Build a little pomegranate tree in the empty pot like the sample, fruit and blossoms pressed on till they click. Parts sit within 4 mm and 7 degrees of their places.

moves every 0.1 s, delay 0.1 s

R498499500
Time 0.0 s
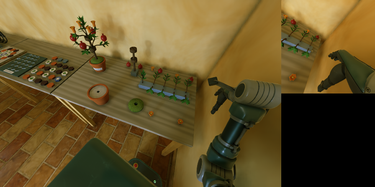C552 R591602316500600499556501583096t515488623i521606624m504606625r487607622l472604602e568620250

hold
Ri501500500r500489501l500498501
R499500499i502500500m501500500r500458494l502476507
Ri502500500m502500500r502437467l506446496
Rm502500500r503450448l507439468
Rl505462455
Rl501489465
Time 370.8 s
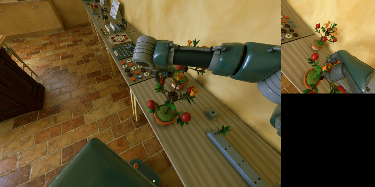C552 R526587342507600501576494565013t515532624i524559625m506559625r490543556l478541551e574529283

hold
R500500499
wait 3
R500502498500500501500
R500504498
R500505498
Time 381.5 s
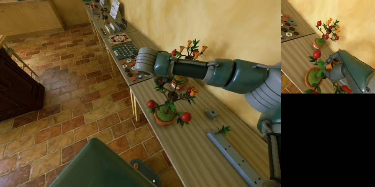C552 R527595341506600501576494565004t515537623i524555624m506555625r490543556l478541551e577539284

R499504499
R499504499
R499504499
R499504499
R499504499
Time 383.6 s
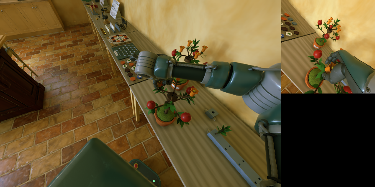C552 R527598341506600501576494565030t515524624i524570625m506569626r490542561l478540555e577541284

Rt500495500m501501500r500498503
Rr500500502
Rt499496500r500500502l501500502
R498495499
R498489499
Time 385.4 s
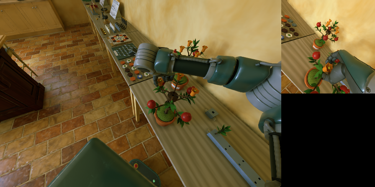C552 R526592341506600501576494565033t515523624i524571625m507570626r490540566l478539559e576538284

hold
Rt500502500i500498500m500496499
Rt500505500i500496500m500494499
hold
Rt500504500i500496500m500496500
Rt500504500i500496500m500496500
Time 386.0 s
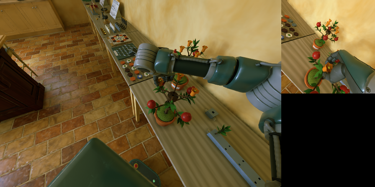C552 R526592341506600501576494565024t515527624i524567625m507565625r490540566l478539559e577538284

Rt500504500i500496500m500496500
Rt500504500i500496500m500496500
Rt500504500i500496500m500496500
Rt500499500i500496500m500501500
Ri500495500
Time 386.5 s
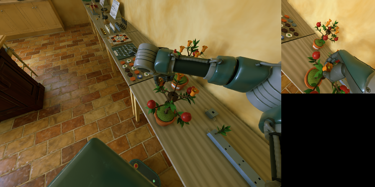C552 R527592341506600501576494565016t515530625i524561625m507561626r490540566l478539559e577538284

Rt500507498i500498499m499496498r500500499
Rt501514496i499497498m499493498r500500497l500500497
Rt501511498i499499499m500495499l501500497
Rt501510498i499497499r500500497
Rt501511497i499495499m500494498r500500497l501501498
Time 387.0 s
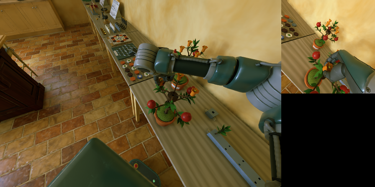C552 R527592341506600501576494565014t515532624i524561625m506561625r490540564l479539557e577538284

Ri499494498r500500497l501500498
Rm499493497r500500497l500500498
Rr500500497l500500498
Rt501513496i499494498m500493497l500500498
Rr500501497l500501498
Rl500501498
hold
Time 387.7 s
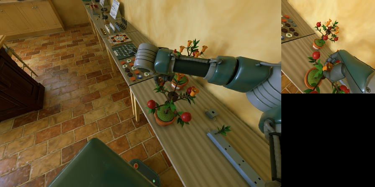C552 R526592341506600501576494565013t515533624i524560625m506560625r490540558l479540553e577538284

Rr499501499l500501499
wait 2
R499501499t501514496i499493498m499492497r500502499e499497500
R499502499t501515495m499492496
R499504499
R499505499t501516495m500491496
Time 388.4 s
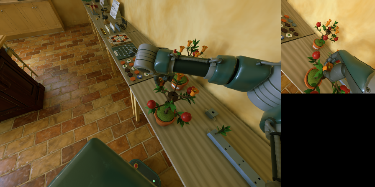C552 R527592341506600501576494565013t515533624i524560625m506560625r490543556l478542551e576537284

R499507499t501518494i498492497
R500508499t501520493i498491497m500490496
Rt501521492i498490496m499489495
hold
Rt501519493
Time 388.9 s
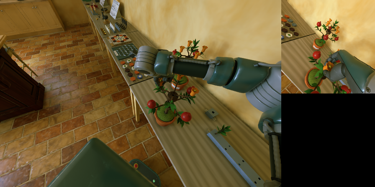C552 R527594341506600502576494565010t515535623i524560625m506559624r490543556l478542551e577538284

hold
hold
R500505499
R500506499
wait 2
R500506499
R500506498
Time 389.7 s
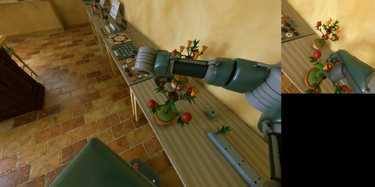C552 R527595341506600502576494565010t515535623i524560624m505559624r490543556l478542551e577539284

R500506498
hold
hold
R501502498
R501500498
hold
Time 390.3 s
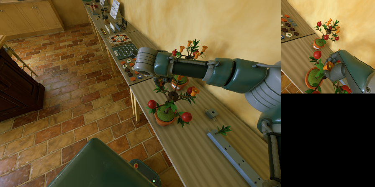C552 R527595341506600502576494565010t515535623i524560624m505559624r490543556l478542551e577539284

R500500499
Rt500518493i498490497
hold
hold
R499500499
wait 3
R499500499
hold
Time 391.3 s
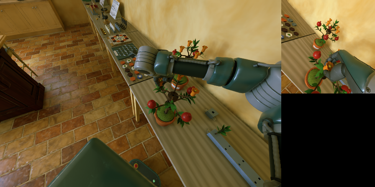C552 R527594341506600501576494565010t515535623i524560625m505559624r490543556l478542551e576539284

hold
Rt500518494i498489496
Rt500513496i498492497m500493497
Rt500504499i499498499m500498499
Rt500499500i500501500m500501500
Ri500502500m500502500
Rt500498500i500502500m500502500
Rt500498500i500502500m500503500
Rt500493500i500506500m500507500r500499502l500499501
Rt500488500i500512500m501513500r500498504l500498504
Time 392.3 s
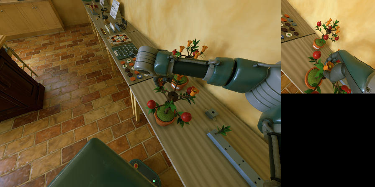C552 R527594341506600501576494565016t515532624i524563625m505562624r490543556l478542551e576539284

Rt500485501i500514501m501515501r500497505l500499503
Rr500499506l501499505
hold
Rr500500504l500500503
Rl500500502
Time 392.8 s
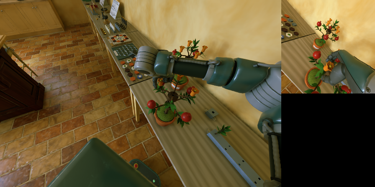C552 R527594341506600501576494565047t515516625i524578626m506578625r490541563l479540557e576539284

Rr500500502
R499498499r500500501
R498492499l501500501
R498485498
R498481498
R498482499
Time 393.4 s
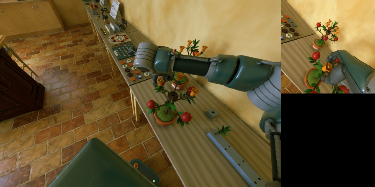C552 R526591341506600501576494565048t515515625i524578626m506578625r490540566l479539559e576537284

R498488500
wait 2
R499500499
Rt500499500i499502500m500499500
Rt500492501i498510501m500489495
Rt500483500i495519500m499471477
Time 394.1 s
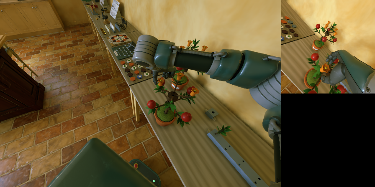C552 R526586341506600501576494565049t515515625i524579626m506578625r490540566l479540559e576535283

Rt500477498i494522498m500468458
Rt501481497i494517497m501480461
Rm501494475
Rt500495499i498503499
Rm500500495
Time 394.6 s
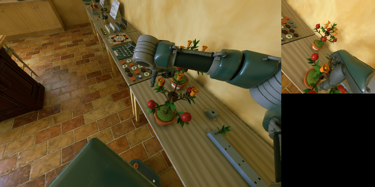C552 R526586341506600501576494565070t515490623i516606624m506544579r490540566l479540559e576535283

hold
hold
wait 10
R509497493t500510502i499496502e509489492
R521494486501501501500t500516502i499490502e520481483
R536491478503504502500t500516501i500489501e533484474
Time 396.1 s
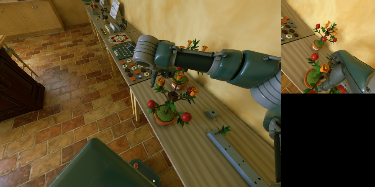C552 R527586340506600501576495565070t515490623i515605624m506544574r490540566l479540559e577534282

R544490472504508504500t500512500i500487500e541491467
R550490470506511506500t500511500i500488500e543486458
R550490469508513507500t500513500i500488500e542487453
R549492469509514506500t500514500i500487500e541497452
R548496469509514506500t500511500i500488500e539507451
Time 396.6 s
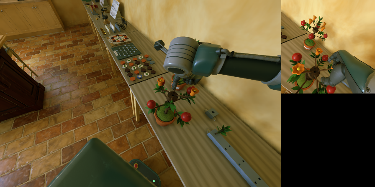C552 R548581328499599510585495553037t515512625i515584625m506544574r490540566l479540559e596526265

R548502472510515505500t500509500i500488500e536512450
R548510473510515505500t500508500i500488500e531517450
R543524477510514504500t500500499i500497500e526524456
R538535481511514504500t501509498i501490498m500500498r500500499l500500499e521528461
R532543484511514503500t500503500i500496500m500500501r500500501l500499500e516535469
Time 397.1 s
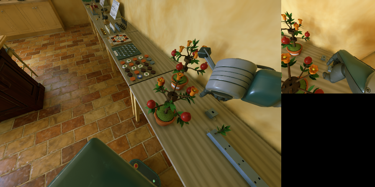C552 R571583316494596526595497532015t515526625i515568626m506544574r490540566l479540559e613533240

R530545485511514502500m500500501r500500501e514540470
R529547485511514502500m500500501l500500501e510540472
R528548484511515501500t501509497i501490497m500500498r500500498l500501499
R527548483512515501500t500501500i500499500m501500500r500500499l500501500
R526548484512514500500m500500501
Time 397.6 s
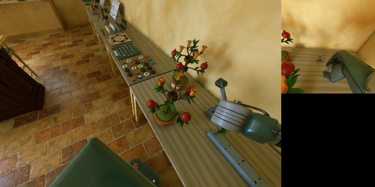C552 R589607308500588547600498504007t515531624i515561625m506544574r490540566l479539559e619551226

R527548484512514499500i499505501m500500501r500500501l500499501e499538476
R526548485512514499500e496543475
R526548484511515499500i500501500e492548473
R526547484511514498500e489547474
R524544486511513497500e487543477
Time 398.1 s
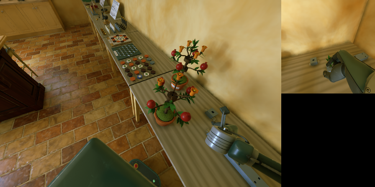C552 R603629302512578562598499482008t515530624i515563625m506544574r490540566l478539560e618571214

R521541488510512497500e483545477
R521541489509512497500e476550473
R523545487508511497500e468554469
R524545487507509497500e467547473
R523541492504505498500e473535483
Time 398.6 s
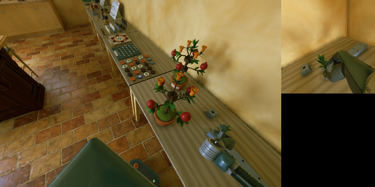C552 R617653295531565570591500459008t515530624i515563625m506544574r490540566l478539560e608596202

R518531501502502499500e480525494
R512522508e484520502
R505512509e488514504
R501505505
hold
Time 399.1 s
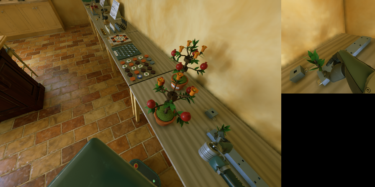C552 R626668295536562570589500455008t515530624i515563625m506544574r490540566l478539560e597609198

R499499500
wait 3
R498499500
hold
hold
R502503507e495506504
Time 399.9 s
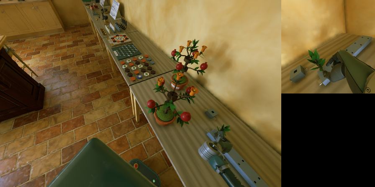C552 R627668295536562570589500455008t515530624i515563625m506544574r490540566l478539560e597609199

R506507513500501500500e490512509
R506509514e488514510
R505508511e490511508
R503506507e492509506
R502504505e493507504
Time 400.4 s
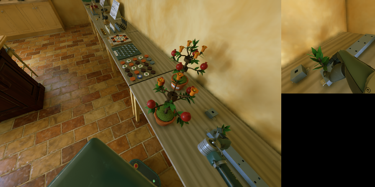C552 R629672300536562570589500454008t515530624i515563625m506544574r490540566l478539560e593614202

R500502502
hold
hold
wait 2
Rt500505500i500496500
Re497502499
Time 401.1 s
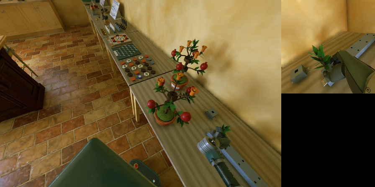C552 R630673302536562570589500454008t515530624i515563625m506544574r490540566l478539560e591616203

R500499500t500505500i500496500
Rt500505500i501495500
Rt500504500
Rt500505500i501495500
Rt500503499i500497499
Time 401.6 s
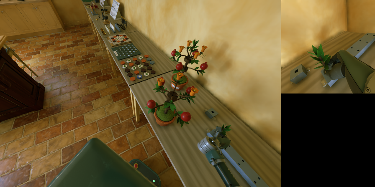C552 R630673302536562570589500454000t515537625i516557626m506544574r490540566l478539560e590617203

Rt501507497i501493497m500500498r500500498l501501498
Rt501511495i502489495m500500497r500500497
Rm500500497r500500497l501500497
Rt501511496m500500497r500500497l501500497
Rm500500497r500500497
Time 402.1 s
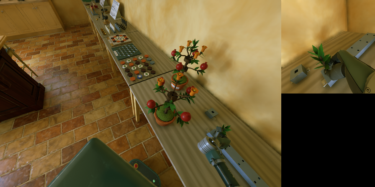C552 R630673302536562570589500454000t515538624i517556625m506544571r490540563l479539557e590616203

Rm500500497r500500497l500500498
Rm500500497r500500497l500500498
hold
Ri501490497m500500497r500501497l500501498
R498498499e496503498
R498496499m500500497l500501498e494504497
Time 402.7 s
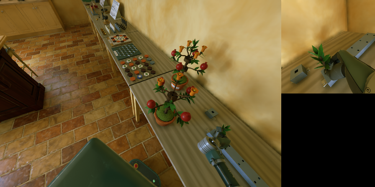C552 R630673302536562570589500454000t515538624i517556625m507544567r491540559l479540554e590616203

R498491500r499501499e493505495
R499485500e493505494
R499481500t502511497m500501498r499501499l500501499e493505494
R499481500
R499488500
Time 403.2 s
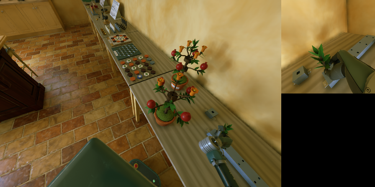C552 R630669301536562570589500454000t515538624i516556625m507544564r490541557l479541552e587619200

R499495500i502490496r500501499
hold
hold
R495488501
R490475504
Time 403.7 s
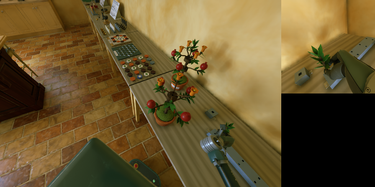C552 R630665302536562570589500454000t515538624i517556625m507545562r490543556l478542551e587619200

R481460508500498499500
R473453513500495499500e508495502
R469448516500492499500e510493504
R468447517500491500500e510493507
R468446516501490500500e509493509
